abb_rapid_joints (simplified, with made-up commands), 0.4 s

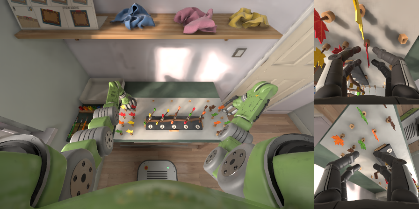R joints 43 15 45 47 141 138 -55, 488 -504 1024, 13 17 -98, -81 59 0, 34, tips 19 -25 146, 18 25 147, -18 25 146, -18 -25 146. L joints 11 40 6 33 165 107 -57, 595 213 884, -10 -35 -93, 98 -18 -4, 27, tips 18 21 147, 18 -21 147, -18 -21 146, -18 21 147. Torso joints 848. Base. Head 0 57. Camera 105 -1 1681, 54 0 -84, 0 -100 0
T_ROB_R: MoveAbsJ [43.1,15.2,44.5,47.1,140.7,137.5,-55.3], v10, fine, tool0;
T_ROB_R: g_MoveTo 33.6;
T_ROB_R: Set_thumb [18.7,-24.6,146.4];
T_ROB_R: Set_index [18.4,25.0,146.8];
T_ROB_R: Set_middle [-18.4,24.8,146.3];
T_ROB_R: Set_ring [-18.4,-24.6,146.3];
T_ROB_L: MoveAbsJ [11.0,40.1,6.0,32.6,164.7,107.4,-57.4], v10, fine, tool0;
T_ROB_L: g_MoveTo 26.5;
T_ROB_L: Set_thumb [18.0,21.1,146.7];
T_ROB_L: Set_index [18.4,-21.5,146.5];
T_ROB_L: Set_middle [-18.4,-21.1,146.5];
T_ROB_L: Set_ring [-18.4,21.0,146.5];
Set_torso [847.5];
Set_base [0.0,0.0,0.0];
Set_head [0.0,57.0];

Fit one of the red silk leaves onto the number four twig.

T_ROB_R: MoveAbsJ [43.1,15.2,45.0,47.0,140.3,138.1,-55.6], v10, fine, tool0;
T_ROB_R: g_MoveTo 33.8;
T_ROB_R: Set_thumb [18.7,-24.8,146.4];
T_ROB_R: Set_index [18.4,25.2,146.6];
T_ROB_R: Set_middle [-18.4,25.1,146.3];
T_ROB_R: Set_ring [-18.4,-24.9,146.4];
T_ROB_L: MoveAbsJ [11.0,40.0,6.2,32.7,164.7,107.5,-57.4], v10, fine, tool0;
T_ROB_L: g_MoveTo 13.5;
T_ROB_L: Set_thumb [18.0,13.1,146.7];
T_ROB_L: Set_index [18.4,-14.5,146.5];
T_ROB_L: Set_middle [-18.4,-14.2,146.5];
T_ROB_L: Set_ring [-18.4,14.1,146.6];
Set_base [-0.1,0.1,0.0];
Set_head [-0.1,57.0];
